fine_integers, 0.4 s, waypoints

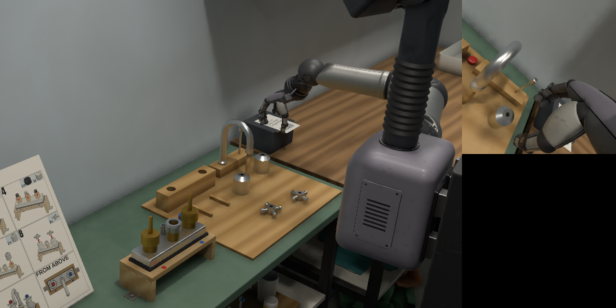R 496 -469 155, -1 0 -100, 96 -29 -1, 54, tips 12 6 104, 20 73 105, 6 73 105, -8 34 55. Base. Camera -210 1127 928, 41 -79 -45, -87 -49 7
49572,-46895,15497,-25168,-18663,52,5439,1250,605,10413,2036,7321,10545,561,7288,10543,-843,3402,5523,0,0,0

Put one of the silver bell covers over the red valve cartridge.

52114,-47230,6737,-25297,-18741,40,5468,1265,581,10414,2033,7287,10545,557,7303,10546,-845,3401,5532,5,3,0
